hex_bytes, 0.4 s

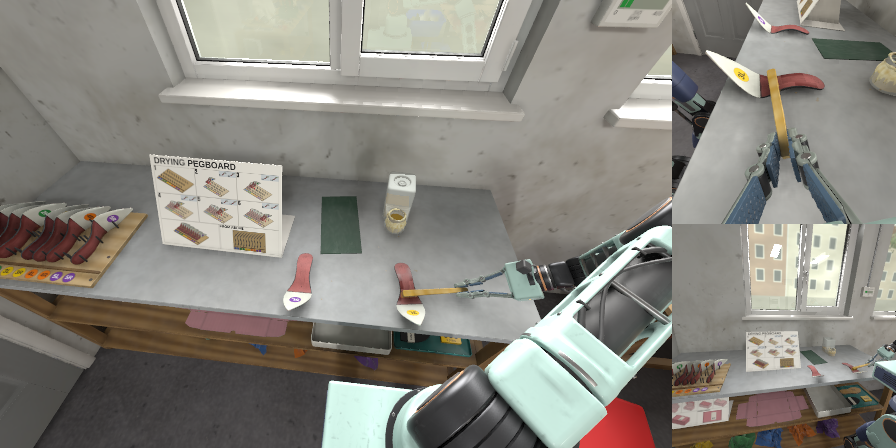R 370 726 382, -78 61 15, -6 -31 95, 13. Base. Head 6 49. Camera 761, 0 75 66, 100 0 0

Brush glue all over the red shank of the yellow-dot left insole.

8B180D8907ED7F9810EF4800800800800800
